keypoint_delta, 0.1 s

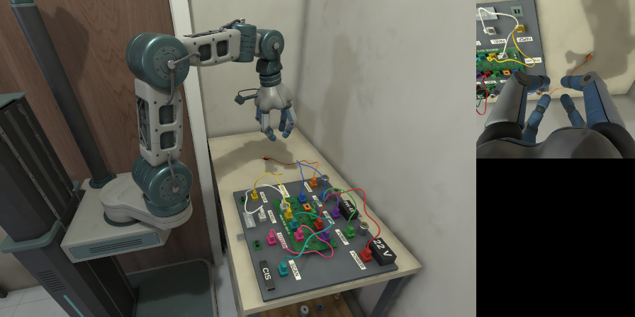R 107 367 691, 16 99 5, 60 -13 79, 35, tips 0 -27 158, 26 0 158, 0 27 158, -27 0 157. Base. Camera 562, -3 56 83, 100 5 0

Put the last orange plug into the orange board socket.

R510518523497500490459505519t500499500i501500500m500501500r499500500 B500500500
